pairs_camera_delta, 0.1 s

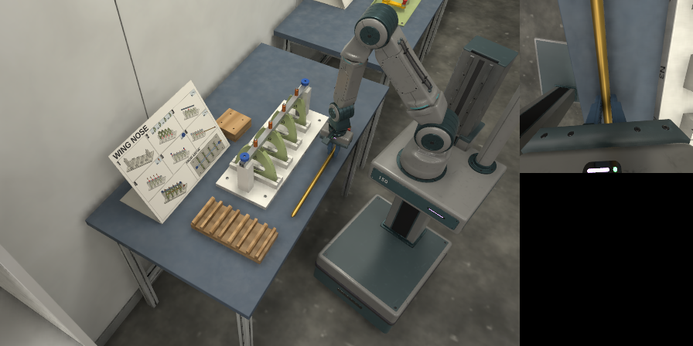R 280 -79 1654, 0 61 79, -86 -40 31, 15. Base. Camera 1255, 0 -62 -78

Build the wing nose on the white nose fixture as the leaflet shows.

position x=+0 y=-2 z=-2 grip=-14 | base forward=+0 left=+0 turn_left=+0.0
